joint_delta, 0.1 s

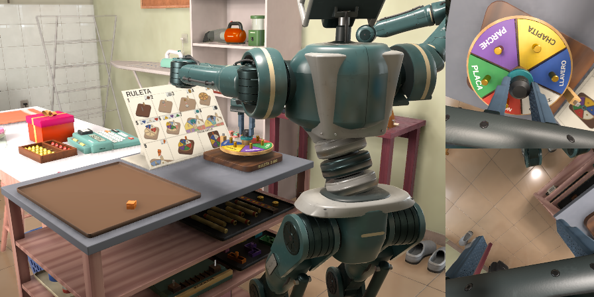R joints -20 128 30 129 122 -72 50, 330 -254 249, 0 0 -100, 0 100 0, 110. L joints 90 28 -97 89 -89 84 -168, 493 107 113, -1 0 -100, 75 66 0, 30. Torso joints 360. Base. Camera -1065 612 530, 93 -25 -28, -26 -97 -1

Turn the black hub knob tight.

L501502500502497498505515 B500500500
